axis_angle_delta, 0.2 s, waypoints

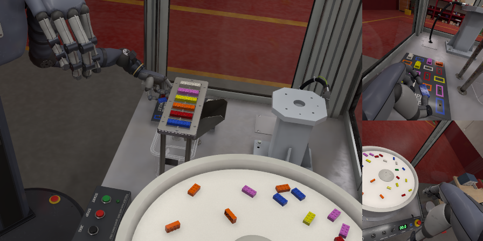R 610 -10 1381, 0 0 -100, 100 0 0, 96, tips 15 -12 123, 21 106 124, 4 106 125, -13 107 122, -28 104 102. L 175 576 777, 71 -27 -65, -40 -92 -6, 16, tips 17 -25 107, 18 -67 108, 6 -45 63, -10 -42 56, -22 -42 51. Base. Camera 1146 -297 1721, -55 56 -62, 68 73 6

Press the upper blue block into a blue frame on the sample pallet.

right position: 0.0 0.0 0.0
left position: 0.0 0.0 -1.0; rotation: -0.37 -0.92 0.11 4.6; gripper: 0.1; thumb: 0.0 -0.9 -0.4; index: 0.1 0.9 -0.4; middle: 0.0 0.0 0.0; ring: 0.0 0.0 0.0; little: 0.0 0.0 0.0
base: 0.0 0.0 0.0
